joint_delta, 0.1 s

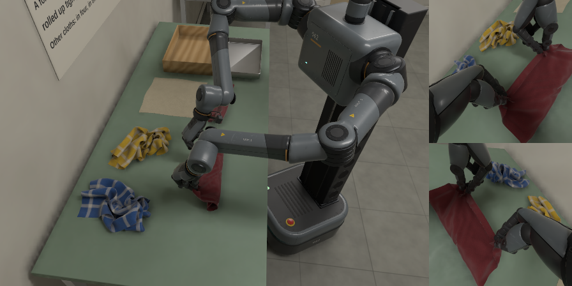R joints 86 45 -103 102 64 -51 94, 581 -25 73, -27 15 -95, 96 -6 -28, 0, tips 17 38 124, 24 50 125, 6 49 125, -14 43 56. L joints 69 43 -74 72 93 -55 -11, 665 115 77, -20 11 -97, -61 76 21, 0, tips 15 -39 125, 24 -52 125, 6 -49 125, -14 -43 57. Torso joints 666. Base. Camera 857 720 963, -28 -62 -73, -92 40 1

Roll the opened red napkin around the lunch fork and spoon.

R501481484483491489542501t503523490i499488495m500489494r500500500 L496490486493474519543501t504473489i499514494m500511494r500501501 B500500500
